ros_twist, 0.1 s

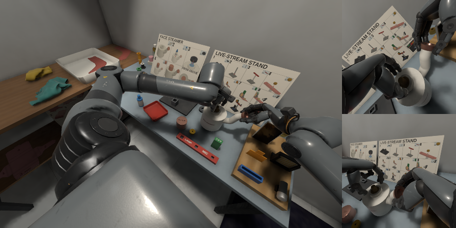R 559 35 962, -15 67 -73, 98 22 0, 26, tips 17 23 123, 25 65 124, 6 66 125, -14 61 121. L 553 153 947, 0 0 -100, -99 14 -1, 50, tips 17 -13 124, 26 -79 125, 6 -80 125, -13 -41 67. Base. Head 42 50. Camera 108 52 1356, 48 43 -76, 67 -74 0

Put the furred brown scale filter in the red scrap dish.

right_twist: {linear: {x: 0.000, y: 0.000, z: 0.000}, angular: {x: 0.00, y: 0.00, z: 0.00}}
right_gripper: {position: 0.010}
right_thumb: {thumb_x: 0.000, thumb_y: 0.000, thumb_z: 0.000}
right_index: {index_x: 0.000, index_y: 0.000, index_z: 0.000}
right_middle: {middle_x: 0.000, middle_y: 0.000, middle_z: 0.000}
right_ring: {ring_x: 0.000, ring_y: 0.000, ring_z: 0.000}
left_twist: {linear: {x: -0.001, y: -0.003, z: -0.006}, angular: {x: 0.03, y: -0.02, z: -0.04}}
left_gripper: {position: 0.033}
left_thumb: {thumb_x: 0.000, thumb_y: -0.027, thumb_z: 0.000}
left_index: {index_x: 0.000, index_y: 0.000, index_z: 0.000}
left_middle: {middle_x: 0.000, middle_y: 0.000, middle_z: 0.000}
left_ring: {ring_x: 0.000, ring_y: 0.000, ring_z: 0.000}
cmd_vel: {linear: {x: 0.000, y: 0.000}, angular: {z: 0.00}}
head: {pan: 0.00, tilt: 0.00}
